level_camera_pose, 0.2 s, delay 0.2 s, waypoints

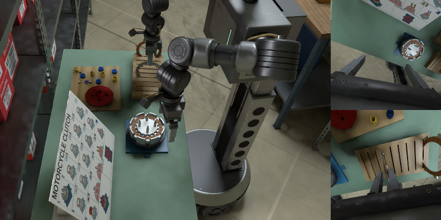R 26 1018 1201, 0 100 -3, -4 3 100, 17. L 84 859 710, 0 100 0, -23 0 97, 110. Camera 1151, 7 74 67, 100 -9 0
R506754550500600497496503600017 L521715428500600500477500597110

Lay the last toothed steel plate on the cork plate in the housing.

R507755550501600496496504600000 L521715428500600500476500597110
